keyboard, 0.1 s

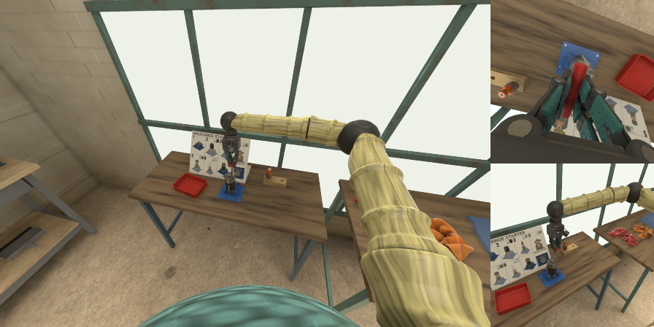R -66 554 671, 0 100 0, -97 0 22, 14. Camera 822, 0 64 76, 100 0 0

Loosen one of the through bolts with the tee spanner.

> s1 q11 x14
